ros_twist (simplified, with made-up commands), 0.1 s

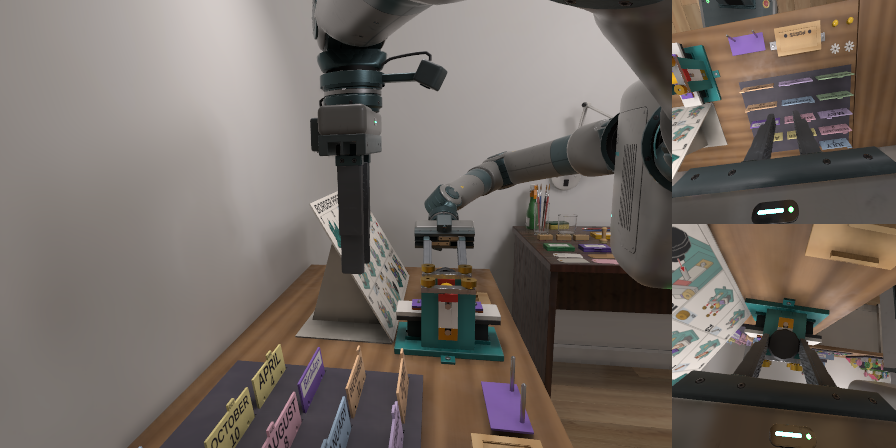R 411 -50 92, -16 85 -50, -98 -18 1, 54. L 451 346 238, 0 0 -100, -18 98 0, 33. Camera 280 794 363, 39 -90 -17, -92 -39 -3

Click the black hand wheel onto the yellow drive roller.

right_twist: {linear: {x: -0.007, y: 0.031, z: 0.000}, angular: {x: 0.00, y: 0.00, z: 0.01}}
right_gripper: {position: 0.044}
left_twist: {linear: {x: -0.002, y: -0.002, z: 0.001}, angular: {x: 0.00, y: 0.00, z: 0.01}}
left_gripper: {position: 0.033}
